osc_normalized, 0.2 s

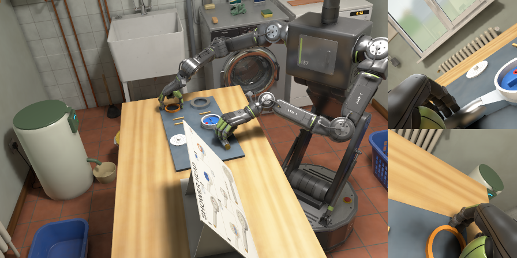R 468 -515 889, 1 1 -100, 58 -81 0, 69, tips 15 6 124, 24 90 125, 6 90 125, -10 40 63, -21 40 57. L 507 -171 897, 43 -24 -87, -76 42 -49, 19, tips 15 -29 124, 21 -62 126, 4 -63 125, -12 -62 122, -27 -58 110. Base. Camera 1352 601 1766, -54 -60 -58, -69 72 -10

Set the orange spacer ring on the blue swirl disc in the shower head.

[-0.002, 0.031, 0.099, 0.000, 0.000, 0.000, -0.12, 0.000, 0.011, 0.000, 0.000, -0.013, -0.001, 0.002, -0.013, -0.006, 0.000, 0.003, -0.011, 0.000, 0.000, 0.000, 0.000, 0.000, 0.000, 0.000, 0.000, 0.000, 0.92, 0.000, 0.000, 0.000, 0.000, 0.000, 0.000, 0.000, 0.000, 0.000, 0.000, 0.000, 0.000, 0.000, 0.000, 0.000, 0.000, 0.000, 0.000]
